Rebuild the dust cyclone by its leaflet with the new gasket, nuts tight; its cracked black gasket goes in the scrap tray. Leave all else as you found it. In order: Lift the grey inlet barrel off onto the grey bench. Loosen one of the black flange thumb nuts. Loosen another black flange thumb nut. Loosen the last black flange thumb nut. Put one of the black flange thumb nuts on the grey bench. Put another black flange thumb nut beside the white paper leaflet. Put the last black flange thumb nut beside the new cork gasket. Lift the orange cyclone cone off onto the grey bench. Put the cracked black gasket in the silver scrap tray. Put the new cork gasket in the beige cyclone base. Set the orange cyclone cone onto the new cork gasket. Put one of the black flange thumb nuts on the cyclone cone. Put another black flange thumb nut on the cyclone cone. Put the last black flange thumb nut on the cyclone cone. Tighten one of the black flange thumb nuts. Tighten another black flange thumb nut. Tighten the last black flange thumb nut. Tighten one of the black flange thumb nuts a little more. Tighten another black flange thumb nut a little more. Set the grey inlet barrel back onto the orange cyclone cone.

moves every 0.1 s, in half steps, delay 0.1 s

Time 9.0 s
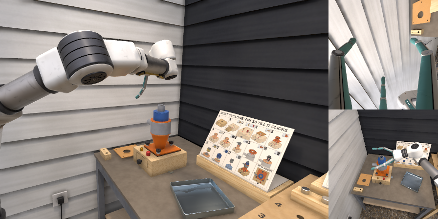C513 R459521495444546569464562430175t500404700i583548700m417548700e456499365

R516538456428510446500e464442548
R513540451426510446500e462444555
R513538444424512445500e458442562
R512536440422512445500e455446569
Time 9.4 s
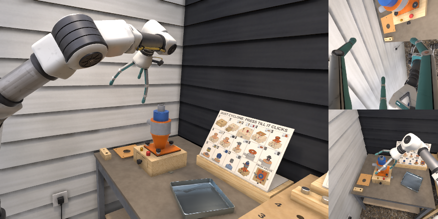C513 R463529488462577551474544414175t500404700i583548700m417548700e451490372

R508526435422512445500e448444571
R506518436424512447500e440444573
R504508449442510458500e448454559
R501500468e465470537
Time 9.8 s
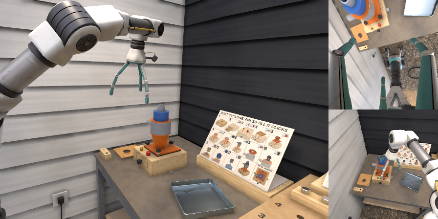C513 R467536474493599511475509403175t500404700i583548700m417548700e443481382

hold
R500500494
hold
hold
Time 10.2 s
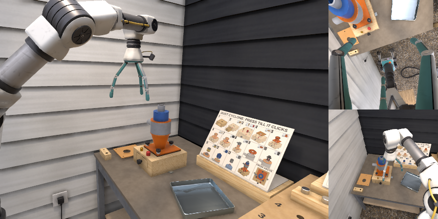C513 R468536470500600500474500403175t500404700i583548700m417548700e438477386

hold
B505502501
B516505504
B530509508
B542513512
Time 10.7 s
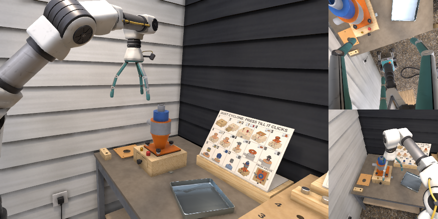C513 R469536472501600501475501403175t500404700i583548700m417548700e440477389

B552516515
B558518516
B561519517
B561518517
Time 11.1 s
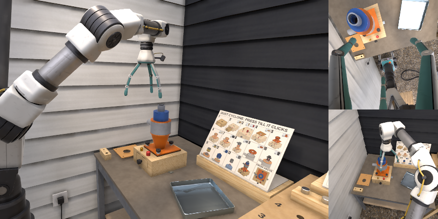C513 R482536494500600500478500402175t500404700i583548700m417548700e456477409

B557517516
B550515514
B540512511
B528508508
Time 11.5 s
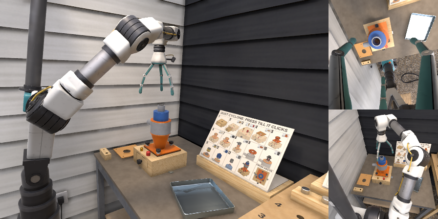C513 R495537519500600500483500401175t500404700i583548700m417548700e473477432

B514504504
hold
hold
hold
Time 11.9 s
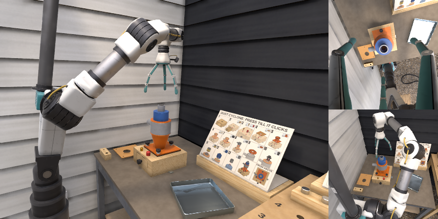C513 R499536526500600500484500401175t500404700i583548700m417548700e478477439

hold
hold
hold
hold
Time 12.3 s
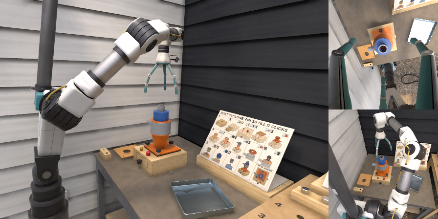C513 R499536526500600500484500401175t500404700i583548700m417548700e478477439

hold
hold
R496506501t500501500i499500500m501500500
R496518501e518516497
R496538499e529528494
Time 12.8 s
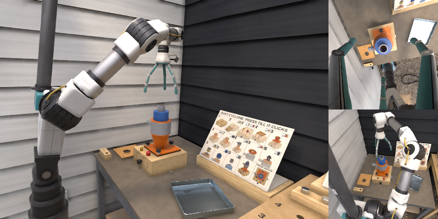C513 R499536526500600500484500401175t500404700i583548700m417548700e478477439

R496558499
R496586499
R496606501
R494622502
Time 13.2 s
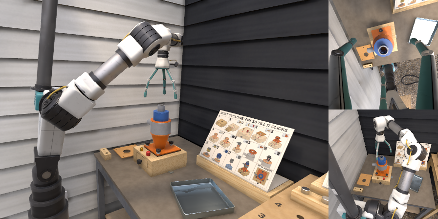C513 R499545526500600500484500401175t500405700i582548700m418548700e482481438

R496628501
R496620499e532540503
R496608499
R496596499e534548503
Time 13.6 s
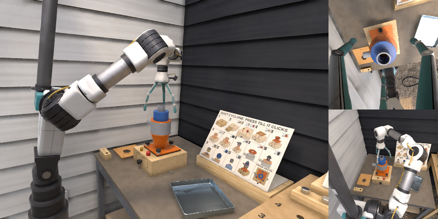C513 R499564526500600500484500401175t500405700i582548700m418548700e488487437

R496588499e537554504
R498576501
R498560501
R496540501500500500500
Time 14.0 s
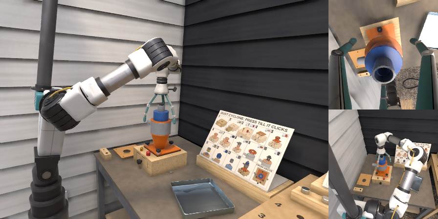C513 R499579526500600500484500401175t500405700i582548700m418548700e492493437

R496524501
R496514501
hold
hold
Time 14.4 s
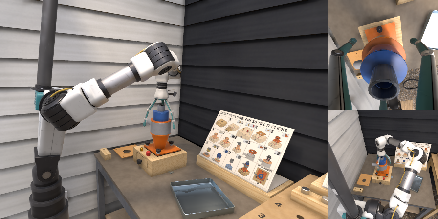C513 R499584526500600500484500401175t500405700i582548700m418548700e494496438

hold
hold
R498498499t500505500i496497500m504497500
Rt500511500i491494500m509494500
Rt500512500i490494500m510494500
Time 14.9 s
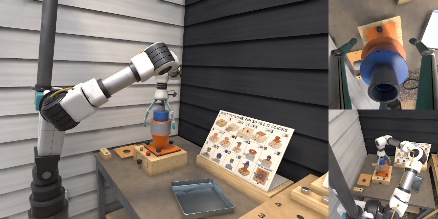C513 R499585526500600500484500401170t500408700i579546700m421546700e494496438

R498498499t500511500i491495500m509495500
Rt500511500i491495500m509495500
Rt500511500i491495500m509495500
Rt500511500i491495500m509495500
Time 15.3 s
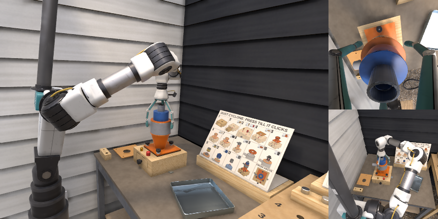C513 R499585526500600500484500401139t500425700i566538700m434538700e494496438

Rt500511500i490495500m510495500
Rt500511500i490494500m510494500
Rt500511500i490494500m510494500
Rt500501500i499499500m501499500
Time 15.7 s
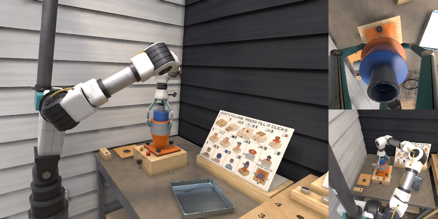C513 R499585526500600500484500401115t500436699i556532700m445532700e494496438

Rt500522499i473484498m527484498
Rt500544494i445468489m554468489
R496496499t500561487i427458476m572458476
R496488499
R496478499
R496468499500502500500
R496458499
R493448496
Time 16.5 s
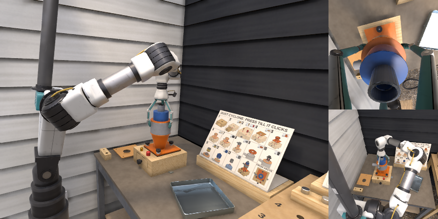C513 R499585526500600499485499401112t500438699i555532700m447532700e494496438

R486448494
R464466483
R440476473
R406484456e488470464
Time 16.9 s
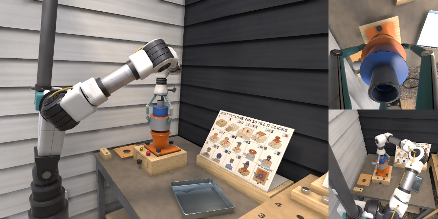C513 R497578525500600500484500401112t500439699i555533699m446532700e493493436

R384490444e485466456
R372500437e483466457
R370514438e487474462
R377540442e492486479
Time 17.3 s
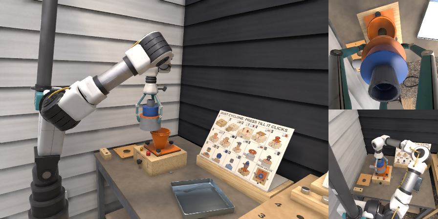C513 R484577519501600500484500401111t500439699i555532699m446532700e490488430

R388568449e498498499
R400594458e504510515
R411608465e509518531
R418618467e509524545
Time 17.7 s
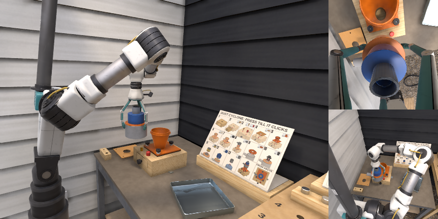C513 R464586509501600500484500401111t500439699i555532699m446532700e489486428

R423622470e508526556
R427626471501502502500e505530567
R436626473
R454624478
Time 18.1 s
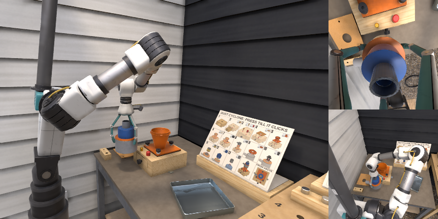C513 R452605505500600500483500401111t500439699i555532699m446532700e489489437

R472616483t500558488i427459476e518562562
R489598491500500500500e526574547
R496578495
R499558498
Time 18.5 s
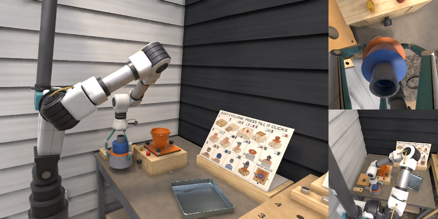C513 R446625502500600500483500401111t500439699i555532699m446532700e491497448

R498544501
R498530501e513532509
R498520501e513530502
R498512501e513522496
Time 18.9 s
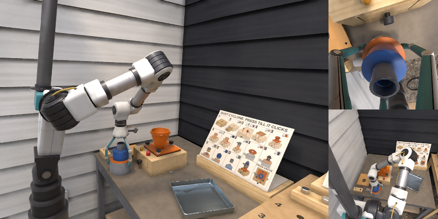C513 R446633501500600500483500402111t500439699i555532699m446532699e493504452

Re510520499
hold
Ri428458477
hold
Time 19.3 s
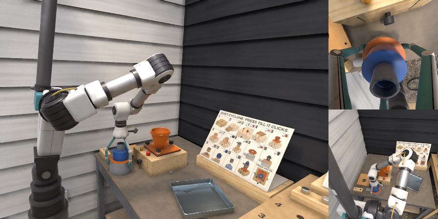C513 R446633502500600500483500402111t500440699i555532699m446532699e495506452

hold
R498512499t500530497i461477495m538477495
Rt500499500i500500501m500500501
Ri501500500m499500500
Rt500498500i501500500m499500500
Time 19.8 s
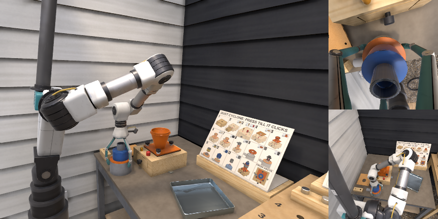C513 R446634502500600500483500402115t500438698i556533699m445533699e495506452

Rt500499500i501501500m499501500
R498496499t500498500i501501500m499501500
R498490501t500491500i507504500m493503500
R498480501t500486501i511506500m489505500
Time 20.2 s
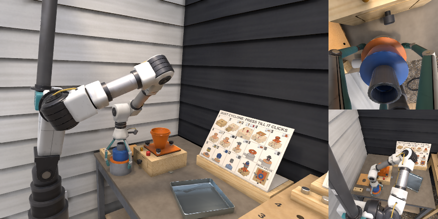C513 R446635501500600500483500401120t500435698i558534699m443534699e495507452

R498462501t500484501i514507500m486507500
R498444501t500485500i514507500m486508500
R498422501t500486500i514508500m486508500
R498404499t500488500i510506500m489506500e495452445
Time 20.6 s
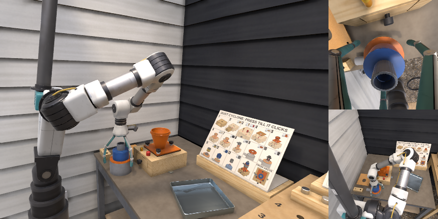C513 R446629502500600500483500401161t500414699i576544699m425544699e494504450

R496388501i504502500m495503500e491448440
R496382501m499500500e489448439
R498384509500502500500e486454446
R502394520500508500500
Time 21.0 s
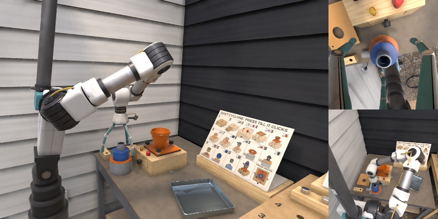C513 R446612502500600500483500402175t500404699i583548699m417548699e493496442

R507416546498530501500
R512438571498556501500
R514462585498578501500
R515476589500592500500e465476552
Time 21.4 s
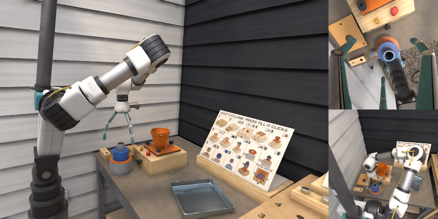C513 R448600509500600500466500406175t500404699i583548699m417547699e490490439

R514486583502598499500
R514492579502600499500
R516496577501602498500
R516502577500602500500
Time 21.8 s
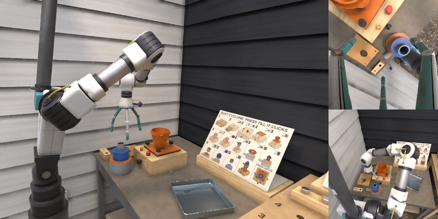C513 R451597522500600500423500436175t500404699i583548699m417547699e484486447

R516510577500602500500
R515520575502600499500
R518536576501600498500e479522564
R519550574501596498500e494544566
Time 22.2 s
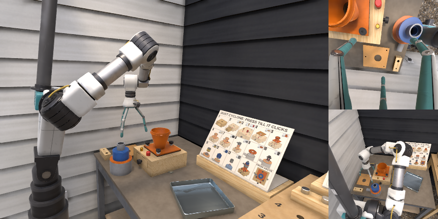C513 R454599534500600500401500486175t500404699i583548699m417547699e478485457

R519564565500576500500e511564561
R517570553502554499500e515568554
R511564532e523564535
R504552515e524554520
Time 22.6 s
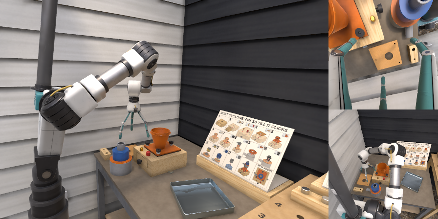C513 R457609543500600499403500526175t500404699i583548699m417547699e478493467

R500536506e522542510
R499524502500502500500
R496514501
hold
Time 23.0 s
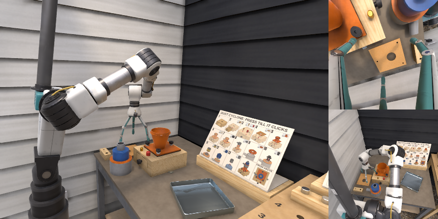C513 R458615545500600500404500530175t500404699i583548699m417547699e481500470

hold
hold
R498498501
hold
R500498500
R500498500
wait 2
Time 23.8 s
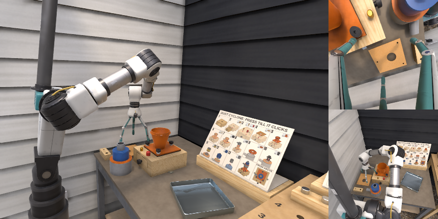C513 R458616545500600500405500530175t500404699i583548699m417547699e481500470

R498498501
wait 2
R487496499
R477496494
R477496478
R484496459
R492498444
